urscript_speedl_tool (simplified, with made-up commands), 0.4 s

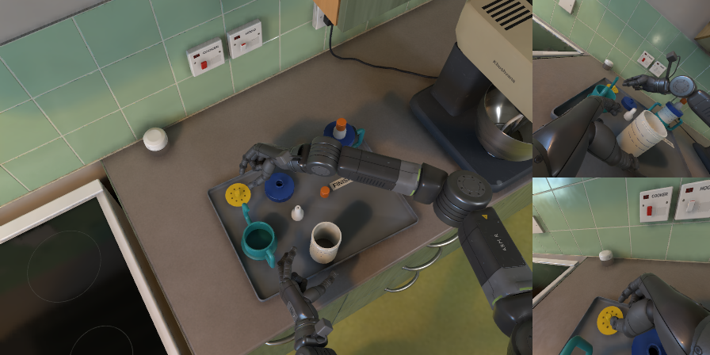R -78 1061 528, -60 73 -34, -50 0 87, 16, tips 15 25 125, 15 68 125, 6 43 74, -10 40 66, -22 39 60. L 73 1063 306, 48 31 82, 87 0 -50, 88, tips 15 5 125, 23 -98 126, 6 -98 125, -10 -40 66, -21 -39 60. Base. Camera 1137, -3 90 44, 100 3 0

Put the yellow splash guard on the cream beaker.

right: speedl(in_tool([-0.009, -0.003, 0.020, 0.00, 0.01, 0.00]), a=5)
right: rq_move(213)
right: set_thumb([0.000, 0.000, 0.000])
right: set_index([0.000, 0.000, 0.000])
right: set_middle([0.000, 0.000, 0.000])
right: set_ring([0.000, 0.000, 0.000])
right: set_little([0.000, 0.000, 0.000])
left: speedl(in_tool([0.000, -0.001, -0.001, 0.00, 0.00, 0.00]), a=5)
left: rq_move(23)
left: set_thumb([0.000, 0.000, 0.000])
left: set_index([0.000, 0.000, 0.000])
left: set_middle([0.000, 0.000, 0.000])
left: set_ring([0.000, 0.000, 0.000])
left: set_little([0.000, 0.000, 0.000])
set_base([0.000, 0.000, 0.000])
